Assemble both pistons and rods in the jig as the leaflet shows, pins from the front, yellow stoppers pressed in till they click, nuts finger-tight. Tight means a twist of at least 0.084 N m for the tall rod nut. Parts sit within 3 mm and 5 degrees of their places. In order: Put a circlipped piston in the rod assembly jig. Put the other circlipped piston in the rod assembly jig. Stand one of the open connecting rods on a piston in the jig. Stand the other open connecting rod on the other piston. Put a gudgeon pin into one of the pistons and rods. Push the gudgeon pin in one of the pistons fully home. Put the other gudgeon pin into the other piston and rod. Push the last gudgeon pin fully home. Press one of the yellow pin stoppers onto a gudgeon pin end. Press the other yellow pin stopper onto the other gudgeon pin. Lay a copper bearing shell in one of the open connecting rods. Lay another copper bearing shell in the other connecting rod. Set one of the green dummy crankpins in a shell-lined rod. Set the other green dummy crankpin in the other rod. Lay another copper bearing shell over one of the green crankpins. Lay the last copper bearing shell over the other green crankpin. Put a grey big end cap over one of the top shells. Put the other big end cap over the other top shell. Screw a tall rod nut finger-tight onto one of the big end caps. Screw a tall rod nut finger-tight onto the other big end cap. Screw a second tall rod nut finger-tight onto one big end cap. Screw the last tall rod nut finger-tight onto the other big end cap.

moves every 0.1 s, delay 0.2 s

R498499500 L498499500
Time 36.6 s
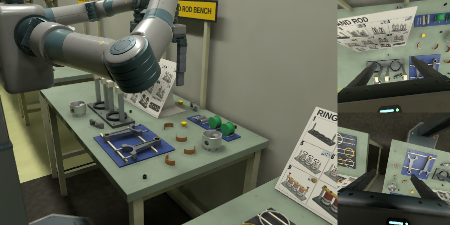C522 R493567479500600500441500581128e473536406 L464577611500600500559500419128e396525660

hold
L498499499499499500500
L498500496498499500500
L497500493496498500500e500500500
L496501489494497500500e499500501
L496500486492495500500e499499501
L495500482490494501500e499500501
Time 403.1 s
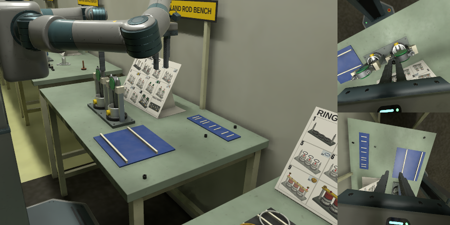C522 R489573541500600500416500446036e474530461 L413595621500600500478500598012e380532698

L499499501500524500500
L499499501500518500500
L498499500500495500500
hold
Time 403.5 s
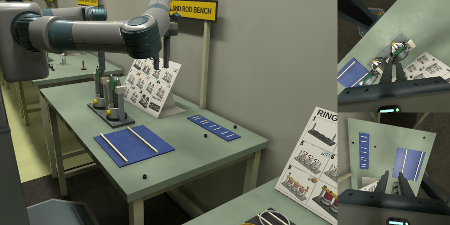C522 R489573541500600500416500446036e474530461 L413595621500600500506500600012e380532698

hold
L498499500
hold
L498499500500501500500
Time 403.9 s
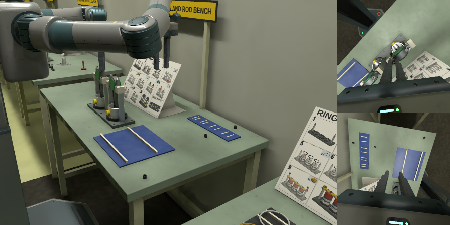C522 R489573541500600500416500446036e474530461 L413595621500600500501500600012e380532698

L498499500500508500500
L498499500500515500500
L499499500500521500500
L499499501500523500500
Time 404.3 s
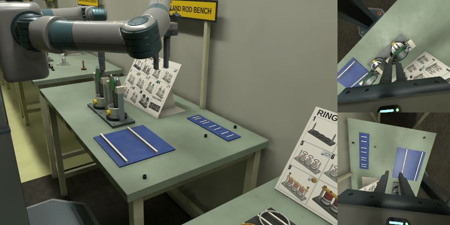C522 R489573541500600500416500446036e474530461 L413595620500600500504500600012e380532698

L499499501500524499500
L499499501500525499500
L498499501500525499500
L498499501500522500500
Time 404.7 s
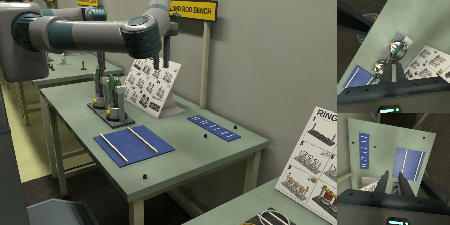C522 R489573541500600500416500446036e474530461 L413595621500600500523500597012e380533698

L498499500500516500500
hold
hold
hold
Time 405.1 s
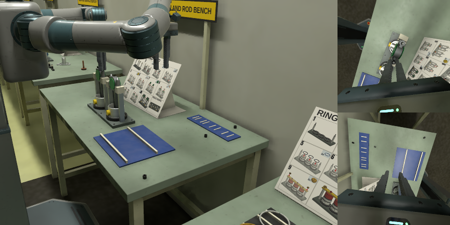C522 R489573541500600500416500446036e474530461 L413595621500600500546500589013e380534698

hold
R499499500500500500494 L499499500500501500514
R500501500 L499496501500501500513
R507508500 L498488502500499500500
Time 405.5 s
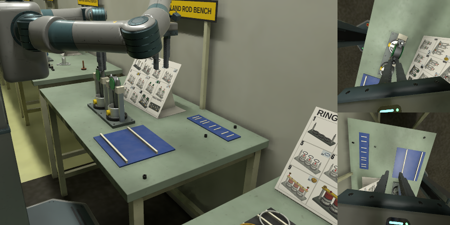C522 R489573541500600500416500446036e474530461 L413595621500600500547500588013e380534698

R515518501500499500500 L497479504500496500500
R526530501500498500500 L496473508500486500500
R536540502500496500500 L494471513500476500500
R546550502500495499500 L492474520500465500500
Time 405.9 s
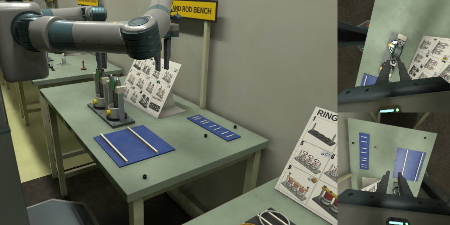C522 R491575541500600500416500446030e474531461 L413592621500600500547500588026e379532699

R553558502500494499500 L490478524500458500500e474481517
R558564502500493499500 L490483528500453500500e470483519
R561568502500493499500 L489487529500450500500e469485518
R562569502500493499500 L490490529500449500500e469488517
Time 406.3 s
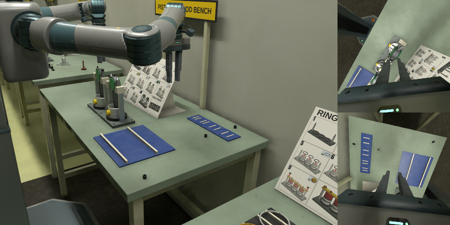C522 R505591542499600500419499441030e476538465 L411584627500600500512500599026e372524703

R561568502500493498500 L489492528500449500500
R556565501500493498500 L490494527500449500500
R549561501500494498500e510524533 L490495527500449500500
R538556501e508522530 L490496526500449500500
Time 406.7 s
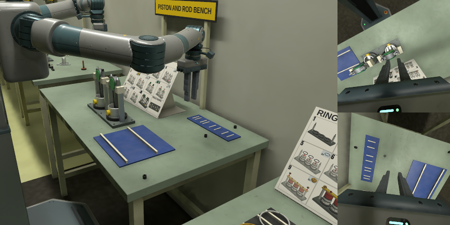C522 R524612543498600500424499436030e479546473 L408581635500600500460500592026e362521708

R529550501500497498500e506519526 L490496525500448500500
R519542501 L490496524500448500500
R511534500 L490496523500448501500
R505523500 L491496523500449501500
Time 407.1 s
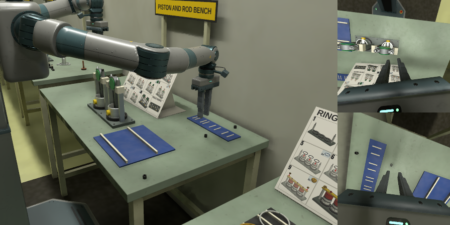C522 R536628544498600500426499432030e481551479 L406580642501600500422501563026e356519711

R502514500 L491496523500449500500e475494508
R500506500 L492497523500449500500e475493507
L491497523500449500500
L491497522500448500500
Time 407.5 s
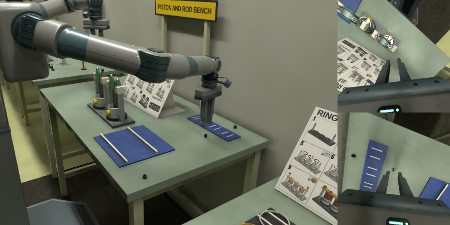C522 R539637544500600500427500432030e481555482 L403579650500600500400500507026e346517714

L491496522500448500500
L492497522500448500500
L492496522500449500500
L492496522500449500500
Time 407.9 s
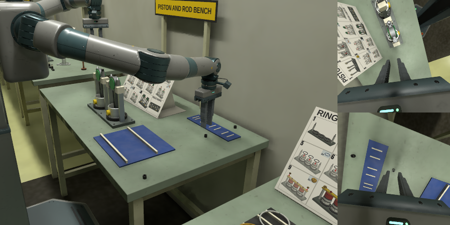C522 R539638544500600500427500432030e481555482 L401578656500600500408500460026e340516716

L492496522500449500500e478496504
L491497522500449501500e480496503
R499499500 L491497522500449501500e480496503
L491497522500448500500e480497502
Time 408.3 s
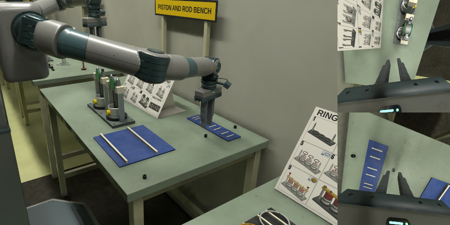C522 R539638544500600500427500432030e481555482 L398577664500600500448500414026e331515717

L491497522500448500500
L492497523500448500500
L492496523500449500500
L491496523500449500500
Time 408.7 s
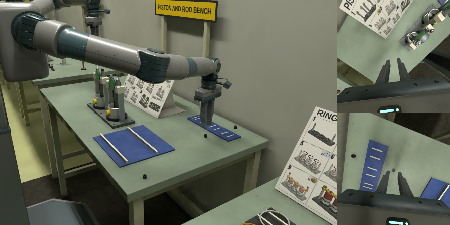C522 R539638544500600500427500432030e481555482 L396576670500600499500499400026e324514718

L491496524500449500500
L491496525500449500500e480499501
L491496525500448500500e482498500
L490496526500448501500e482498500
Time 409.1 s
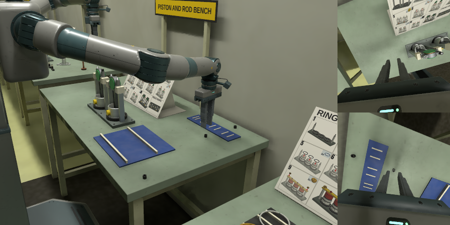C522 R539638544500600500427500432030e481555482 L394575678500600499552499415026e317514718

L490496527500449501500e483499500
L489496528500450500500
L489496529500452500500
L490496528500455500500
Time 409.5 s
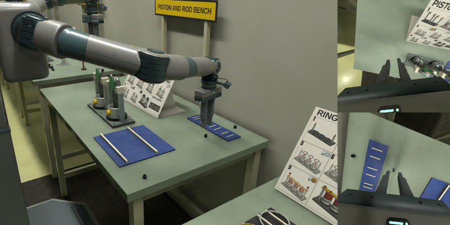C522 R539638544500600500427500432030e481555482 L391574685500600499586500448026e313514718

L490496527500459500500
L491496525501465500500
L491496523501470500500
L493497519501477500500
